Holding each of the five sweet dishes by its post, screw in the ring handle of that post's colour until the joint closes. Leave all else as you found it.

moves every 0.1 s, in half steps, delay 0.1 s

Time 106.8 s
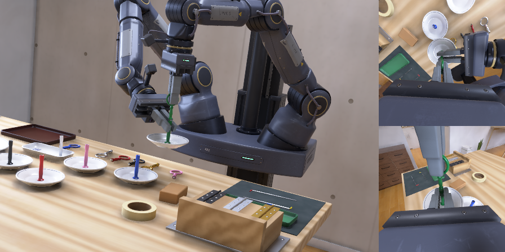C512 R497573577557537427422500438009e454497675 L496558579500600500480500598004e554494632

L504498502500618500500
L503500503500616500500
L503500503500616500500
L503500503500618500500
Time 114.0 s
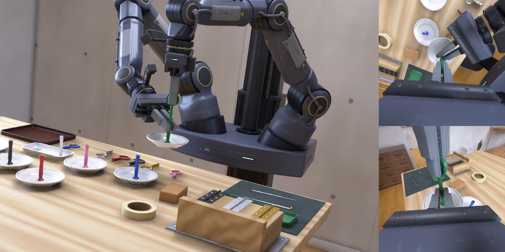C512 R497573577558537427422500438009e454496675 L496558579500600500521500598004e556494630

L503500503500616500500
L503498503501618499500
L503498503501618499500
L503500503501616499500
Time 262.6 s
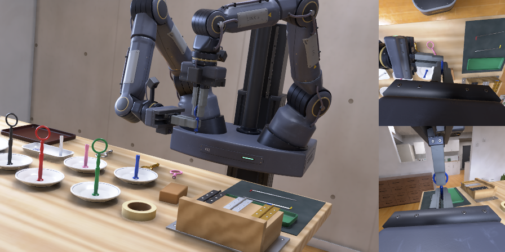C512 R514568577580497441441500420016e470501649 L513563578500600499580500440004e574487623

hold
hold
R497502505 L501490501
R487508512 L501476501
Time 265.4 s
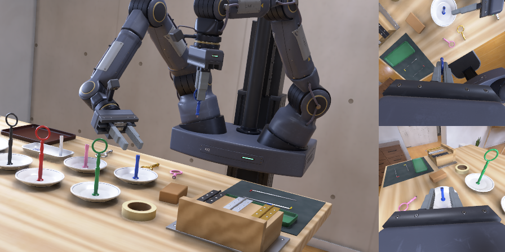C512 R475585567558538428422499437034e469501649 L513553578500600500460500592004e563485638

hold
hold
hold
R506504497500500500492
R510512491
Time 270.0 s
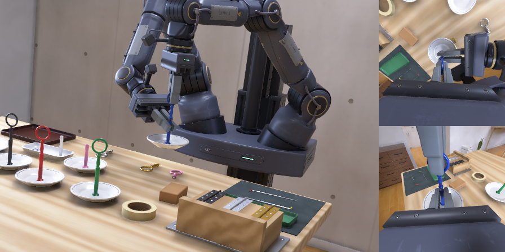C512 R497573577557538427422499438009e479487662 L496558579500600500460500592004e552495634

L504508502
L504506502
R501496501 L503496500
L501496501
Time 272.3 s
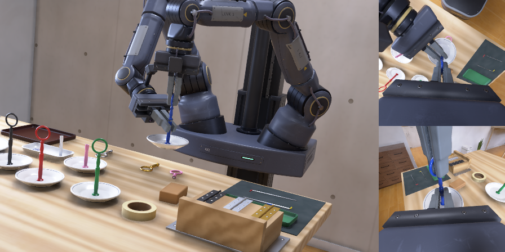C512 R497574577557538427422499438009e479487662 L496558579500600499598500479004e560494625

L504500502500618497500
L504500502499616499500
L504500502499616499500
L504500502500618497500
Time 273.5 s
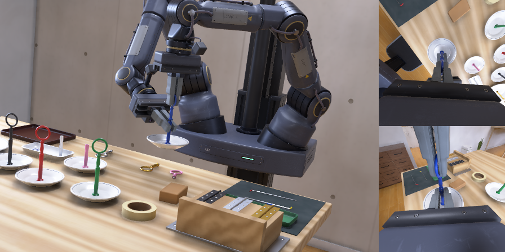C512 R497574577557538427422499438009e479487662 L496558579500600500405500469004e567498613

L504500502500616500500
L504500502499618499500
L504500502499610499500
L503498500500574500500
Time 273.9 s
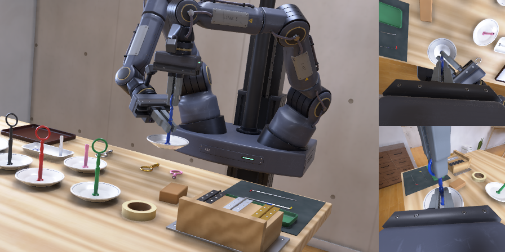C512 R497574577557538427422499438009e479487662 L496558579500600500413500549004e568500610

L503494500
hold
hold
hold
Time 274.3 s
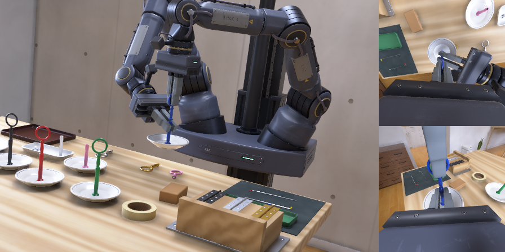C512 R497573577557538427422499438009e479486662 L496558579500600500425500566004e569501610

L503496503500500500540
L503498503500500500540
L501498501500500500540
L503498500500500500540
L501498501500500500529
hold
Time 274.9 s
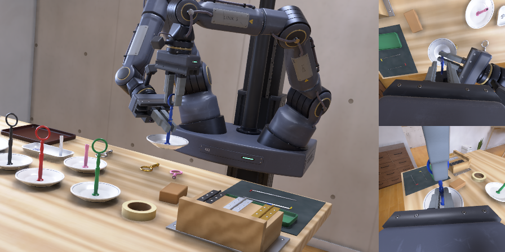C512 R497574577557538427422499438009e479487662 L496558579500600500425500566038e569501610

hold
hold
hold
L503500503
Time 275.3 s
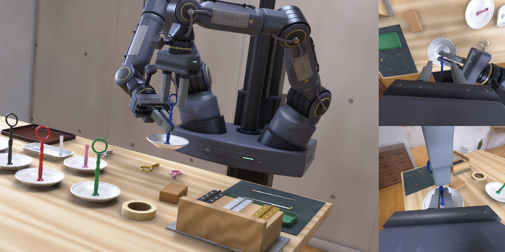C512 R497574577557538427422499438009e479487662 L496558579500600500425500566046e569501610

L503500503500476500500
L503500500500432500500
L503498500500396500500
L501498501500384500500
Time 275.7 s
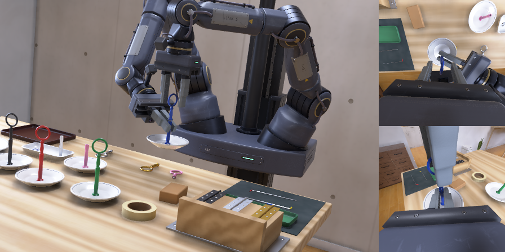C512 R497574577557538427422499438009e479487662 L496558579500600500413500549046e568500610

L501498501500382500500
L503498500500384500500
L504498502500382500500
L503498503499382501500
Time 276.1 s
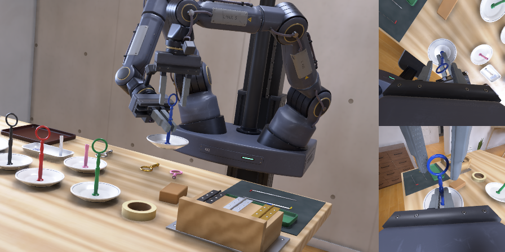C512 R497574577557538427422499438009e479487662 L496558579500600500409500459046e566498614

L501498501500382500500
L501498501500384500500
L501500501500384500500
L503498503500384500500
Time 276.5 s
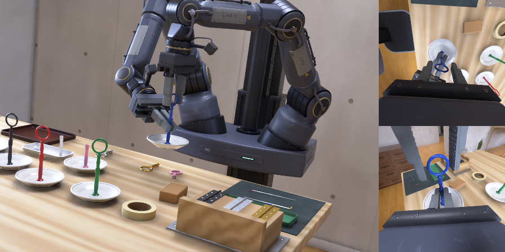C512 R497574577557538427422499438009e479487662 L496558579500600500469500405046e564496618

L504498502501382501500
L501498501500382503500
L501500501500384500500
L503498503500386500500
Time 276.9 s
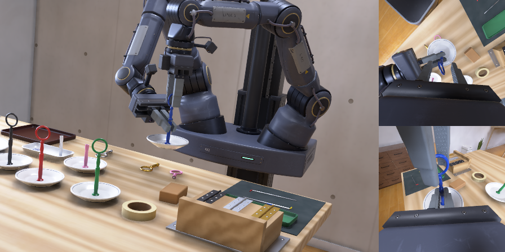C512 R497574577557538427422499438009e479487662 L496558579500600500542500409046e563495621

L503498500500382500500
L503498500500382500500
L501500501500382500500
L503498503500382500500
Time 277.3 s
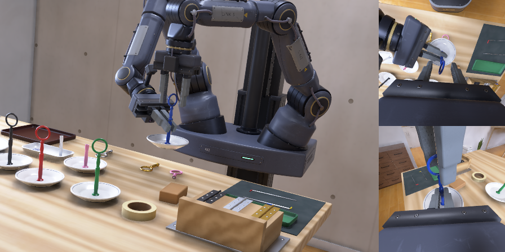C512 R497574577557538427422499438009e479487662 L496558579500600500598500479046e559494625

L503498503500384503500
L504498502500382503500
L503498500500382500500
L501498501500382500500
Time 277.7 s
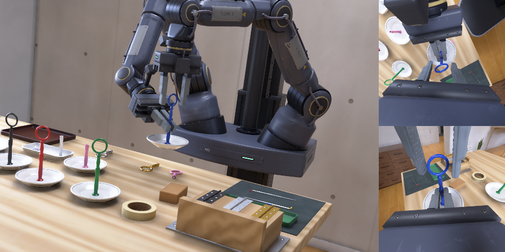C512 R497573577557538427422499438009e479487662 L496558579500600500581500558046e557494629

L501498501500384500500
L503498503501384501500
L503500500500384500460
L501500501500384500460
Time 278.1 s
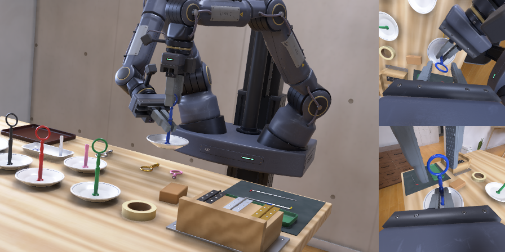C512 R497574577557538427422499438009e479487662 L496558579500600500512500599046e554494632

L501498501499406501460
L503498503499452501460
L504498502500486500473
hold
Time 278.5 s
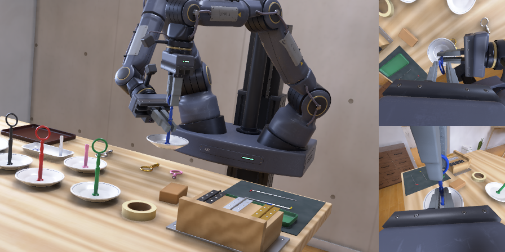C512 R497574577557538427422499438009e479487662 L496558579500600500460500592007e552494634

hold
hold
hold
L503498500500546500500
L503500500500592500500
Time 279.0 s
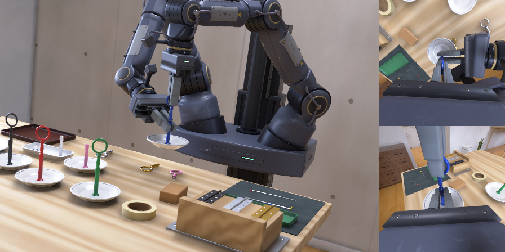C512 R497574577557538428422499438009e479487662 L496558579500600500460500592004e552494634

L503500500500614500500
L504498502500616500500
L503498503500620500500
L503498503500618500500
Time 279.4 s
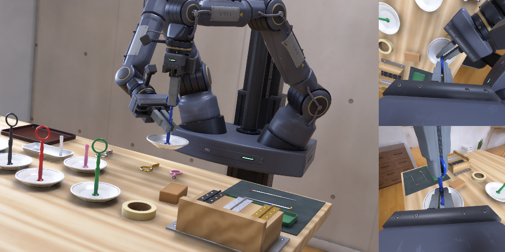C512 R497574577557538427422499438009e479487662 L496558579500600500530500595004e555494631

L501500501500616500500
L503500500500618500500
L504498502501616499500
L504498502501616499500
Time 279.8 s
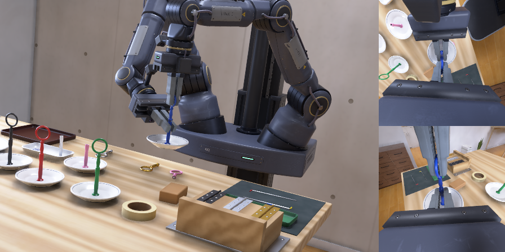C512 R497574577557538427422499438009e479487662 L496558579500600499591501541004e558494627

L503498503500618500500
L503500503500618500500
L503500503501616499500
L503500503500616497500
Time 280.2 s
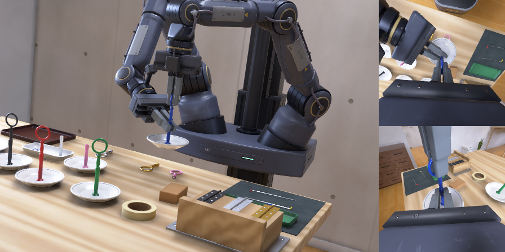C512 R497573577557538428422499438009e479487662 L496558579499600499592500460004e561494624

L504500502500618497500
L504498502500618500500
L504500502501618499500
L504498502499616499500
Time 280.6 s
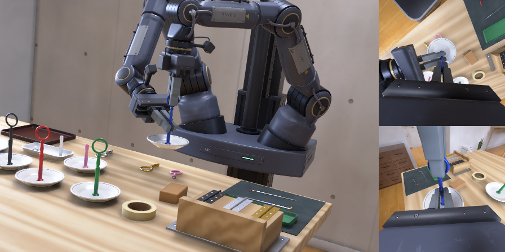C512 R498574577557538428422499438009e479487662 L496558579499600500522500403004e564495619

L504500502499616499500
L504500502499614499500
L504500502500616497500
L504500502499618499500
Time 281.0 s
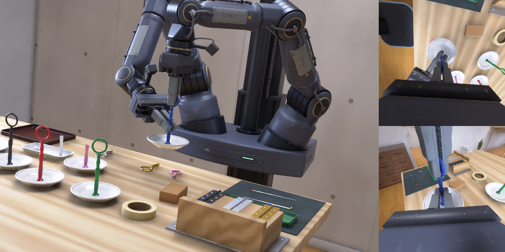C512 R498574577557538427422499438009e479487662 L496558579499600500452499412004e566496616

L504500502499616499500
L504498502499618499500
L503500500499616499500
L503500500499616499500
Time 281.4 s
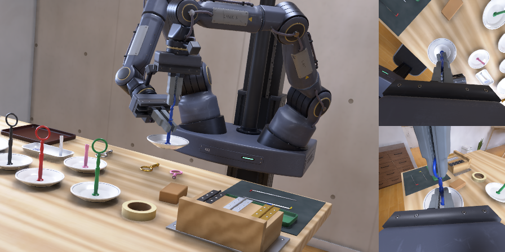C512 R498573577557538427422499438009e479487662 L496558579500600500403500477004e567498613

L503500500500616500500
L503498500500610500540
L503498500500576500540
L501498501499534499540
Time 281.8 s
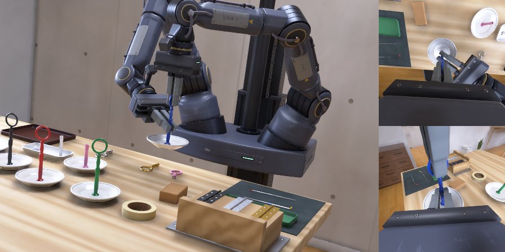C512 R497574577557538427422499438009e479487662 L496558579500600500420500561004e569501609

L503500503500508500540
L503500503500502500540
L501498501500500500527
hold
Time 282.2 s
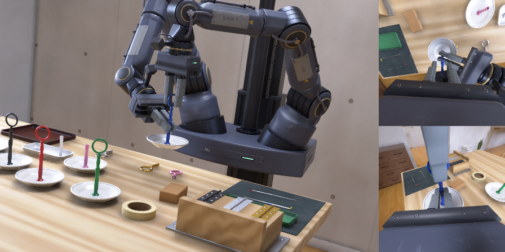C512 R497574577557538427422499438009e479487662 L496558579500600500425500567040e569501609

hold
hold
L503498503500454500500
L503498503499406501500
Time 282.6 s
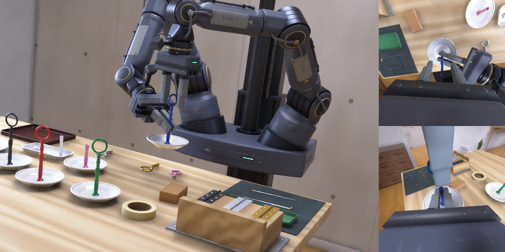C512 R497574577557538427422499438009e479487662 L496558579500600500424500565045e568501610

L501498501499382501500
L503498500500382500500
L503498500501384501500
L503498500500380500500
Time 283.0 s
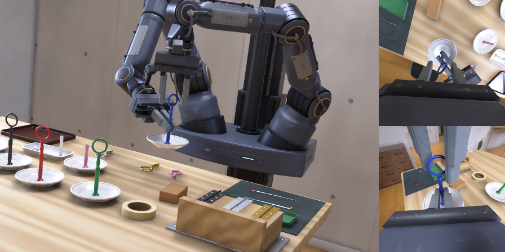C512 R497573577557538427422499438009e479487662 L496558579500600500400500501045e567499612

L503498503500382500500
L501498504500384500500
L501498501499384501500
L503498500500384500500
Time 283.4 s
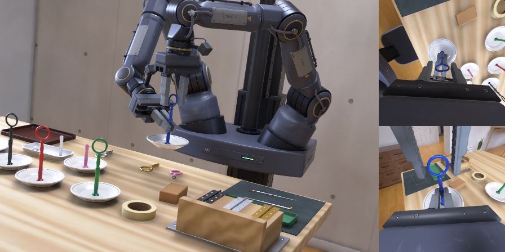C512 R497574577557538427422499438009e479487662 L496558579500600500442500419045e565496616

L503500500501384501500
L501500501501382501500
L503498503500384500500
L503498503500384500500
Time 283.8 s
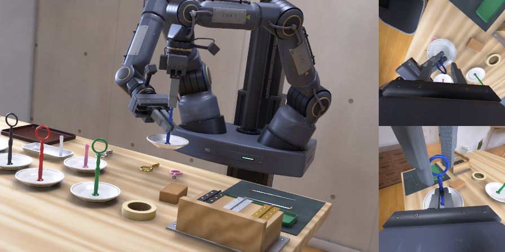C512 R497574577557538427422499438009e479487662 L496558579500600500521500402045e563495620

L501498501500384500500
L503498500500384500500
L503498500500384500500
L503498503500382500500
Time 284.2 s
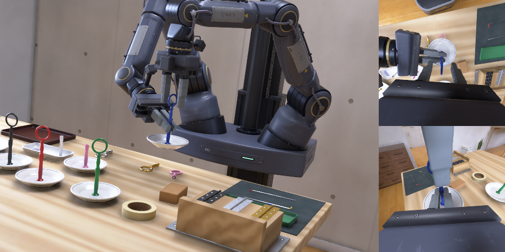C512 R497574577557538427422499438009e479487662 L496558579500600500586500449045e561494623

L503498503499382501500
L501498501499380501500
L503498500501382501500
L503500500501386501500
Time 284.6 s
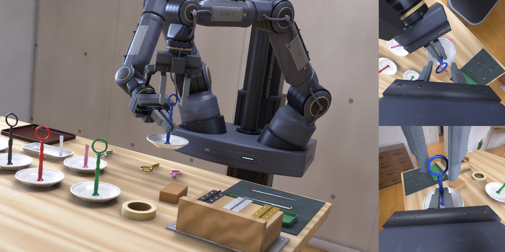C512 R497573577557538427422499438009e479487662 L496558579500600500595500530045e558494627

L503498500500382500500
L503498503500382500500
L503498503499382501500
L503500503499384501460
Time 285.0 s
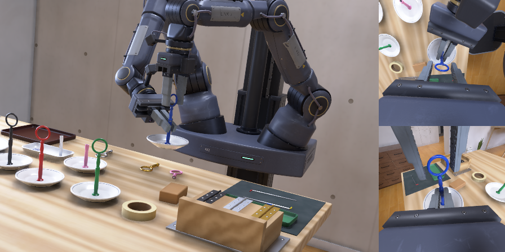C512 R497574577557538427422499438009e479487662 L496558579500600500541500591045e555494631

L501500501500384500460
L503500500500392500460
L503498500500428500460
hold
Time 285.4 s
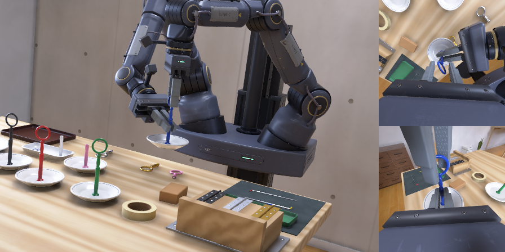C512 R497574577557538427422499438009e479487662 L496559579500600500472500596027e553494633

L503498500500494500500
hold
hold
hold
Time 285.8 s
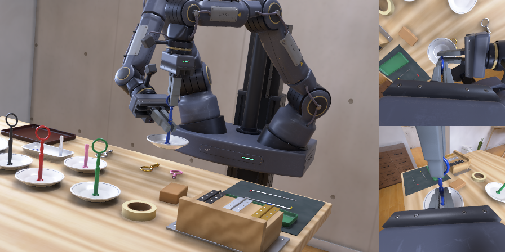C512 R497573577557538427422499438009e479487662 L496558579500600500460500591004e552495634

L501498501499546501500
L501498501499594501500
L503498500500618500500
L503498500500618500500
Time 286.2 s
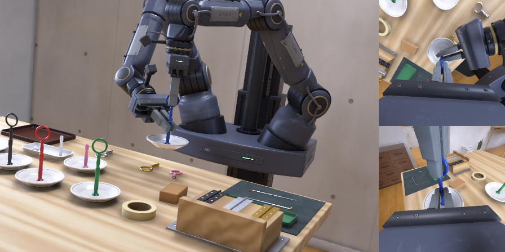C512 R497574577557538427422499438009e479487662 L496558579500600500510500599004e554494632

L501498501500618500500
L503498503500618500500
L503498503500616500500
L503498503500614500500
